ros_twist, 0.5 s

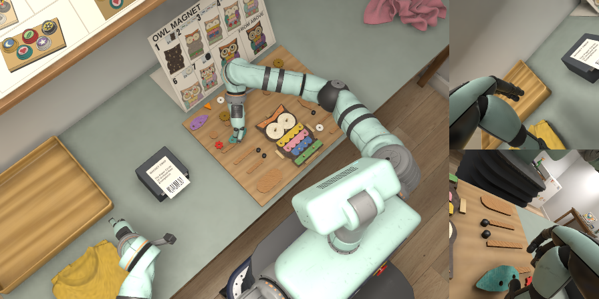R 485 -124 58, -9 5 -99, -71 70 10, 29, tips 13 10 91, 13 68 91, 6 36 62. L 402 334 230, -1 0 -100, -100 0 1, 81, tips 13 10 103, 18 -89 104, 3 -90 105. Base. Camera 76 344 1431, 27 -27 -93, -67 -74 2

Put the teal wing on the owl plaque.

right_twist: {linear: {x: 0.002, y: 0.000, z: -0.036}, angular: {x: 0.02, y: 0.11, z: 0.91}}
right_gripper: {position: 0.029}
right_thumb: {thumb_x: 0.000, thumb_y: 0.000, thumb_z: 0.000}
right_index: {index_x: 0.000, index_y: 0.000, index_z: 0.000}
right_middle: {middle_x: 0.000, middle_y: 0.000, middle_z: 0.000}
left_twist: {linear: {x: 0.000, y: 0.001, z: 0.000}, angular: {x: 0.00, y: 0.00, z: 0.00}}
left_gripper: {position: 0.081}
left_thumb: {thumb_x: 0.000, thumb_y: 0.000, thumb_z: 0.000}
left_index: {index_x: 0.000, index_y: 0.000, index_z: 0.000}
left_middle: {middle_x: 0.000, middle_y: 0.000, middle_z: 0.000}
cmd_vel: {linear: {x: 0.000, y: 0.000}, angular: {z: 0.000}}
